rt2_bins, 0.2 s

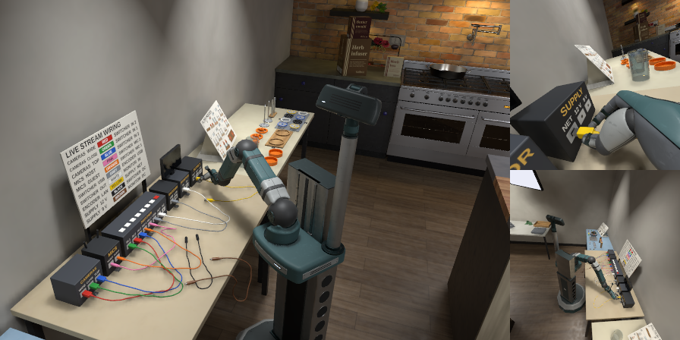R 18 -765 900, 50 -69 -52, -82 -57 -2, 4, tips 16 32 124, 16 56 125, 7 45 63. Base. Camera 932 1024 2043, -51 -72 -48, -82 57 3

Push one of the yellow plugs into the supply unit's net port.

0 131 125 128 125 131 131 255 128 128 128 128 128 128 128 128 128 128 128 128
